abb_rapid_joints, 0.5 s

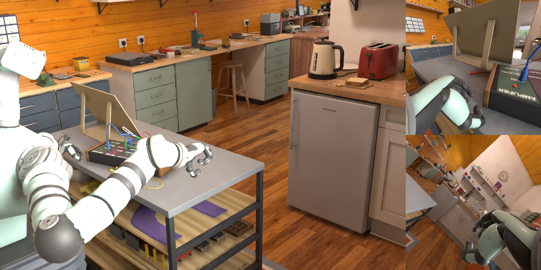R joints -47 71 71 132 89 -47 36, 390 -460 250, 50 0 -87, 87 0 50, 12, tips 14 22 90, 14 56 91, 6 37 62. L joints 0 21 14 134 33 -85 103, 456 360 22, 61 -35 -71, -50 -87 0, 12, tips 14 -22 90, 14 -57 91, 5 -37 62. Torso joints 191. Base. Camera -338 -1235 748, 64 68 -35, 72 -69 -4
T_ROB_R: MoveAbsJ [-46.7,71.3,71.4,131.6,89.2,-47.4,35.6], vmax, fine, tool0;
T_ROB_R: g_MoveTo 12.1;
T_ROB_R: Set_thumb [14.4,21.9,90.4];
T_ROB_R: Set_index [14.3,56.3,91.2];
T_ROB_R: Set_middle [5.5,36.8,62.2];
T_ROB_L: MoveAbsJ [-0.3,20.7,14.0,133.8,32.7,-84.8,102.9], vmax, fine, tool0;
T_ROB_L: g_MoveTo 12.3;
T_ROB_L: Set_thumb [14.0,-21.9,90.2];
T_ROB_L: Set_index [14.4,-56.9,91.4];
T_ROB_L: Set_middle [5.2,-36.6,62.4];
Set_torso [190.6];
Set_base [0.0,0.0,0.0];

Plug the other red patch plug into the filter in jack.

T_ROB_R: MoveAbsJ [-46.7,71.3,71.4,131.7,89.2,-47.4,35.6], vmax, fine, tool0;
T_ROB_R: g_MoveTo 12.6;
T_ROB_R: Set_thumb [14.3,21.8,90.4];
T_ROB_R: Set_index [13.9,56.2,91.1];
T_ROB_R: Set_middle [4.7,36.4,61.5];
T_ROB_L: MoveAbsJ [-0.3,20.8,13.9,133.4,32.5,-84.3,102.7], vmax, fine, tool0;
T_ROB_L: g_MoveTo 12.1;
T_ROB_L: Set_thumb [14.0,-21.4,90.4];
T_ROB_L: Set_index [13.6,-56.7,91.1];
T_ROB_L: Set_middle [5.4,-36.7,63.0];
